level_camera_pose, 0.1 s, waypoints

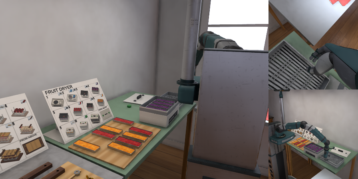R 418 441 1535, -52 80 30, 69 60 -40, 26, tips 15 26 124, 24 67 126, 6 68 125. Base. Camera 548, 1 26 97, 100 -2 0
R604610634448580530569560460026t500500500i500500500m500500500 B500500500

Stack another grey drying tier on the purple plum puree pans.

R604612634448580530569560460027 B501500500
